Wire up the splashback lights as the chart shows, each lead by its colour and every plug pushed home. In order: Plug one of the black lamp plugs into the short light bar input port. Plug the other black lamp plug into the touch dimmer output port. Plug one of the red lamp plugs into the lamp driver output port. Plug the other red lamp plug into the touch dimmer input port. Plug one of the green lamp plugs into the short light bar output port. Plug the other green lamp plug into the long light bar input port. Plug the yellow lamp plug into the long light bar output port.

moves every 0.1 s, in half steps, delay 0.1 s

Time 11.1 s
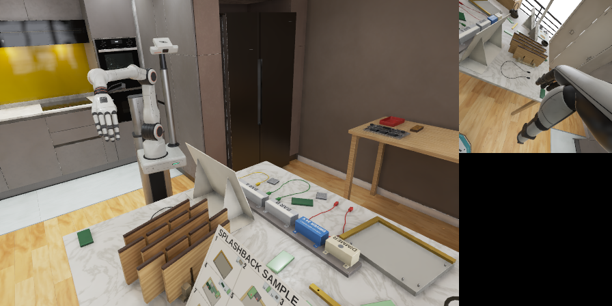C523 R350608580501600500541499409136t521485675i530648677m506649678r482650673l460647646e364558705

hold
Ri499500500m500498500
Ri497500500m500473498r500485502l500497502
Ri494500500m501437479r501441491l502469509
Ri493500499m502423446r502416458l509424494
Rm503445439r503430425l510414454
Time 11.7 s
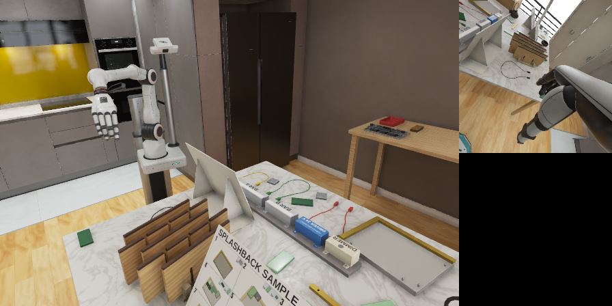C523 R350608580501600500541499409118t521484675i525648677m506600666r483607670l462626654e364558705

Rm502478457r502469435l506446436
Rr501494470l501487452
R500500500m500499491r501500496l500501479
Ri500501500m500500494r501500496l501501492
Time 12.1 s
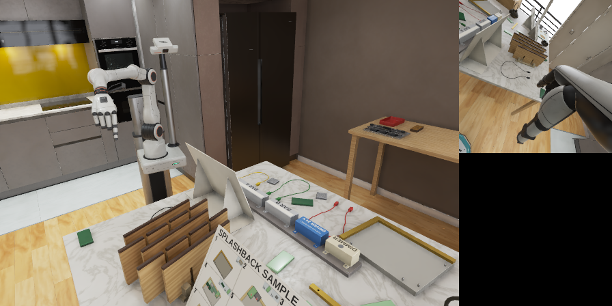C523 R350608580501600500541499409097t521484675i522643678m509562611r485556598l469555591e364558705

R504508494t500506501i500496500l501500495
R508520484500502500500t500511501i500490500
R512538472500516498500t500513501i500488500
R516550462500536494500t500513500i500489499
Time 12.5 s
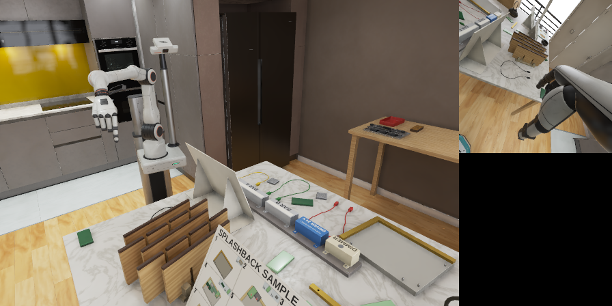C523 R351610579501600500541500409088t522491676i522638678m509562606r486557594l470555585e364558704

R520556460500548494500t500512500i500488500
R520554462500552494500t500512500i500488500
R518546466498550494500t500513500i500486499
R514540470496548494500t500512500i500488493
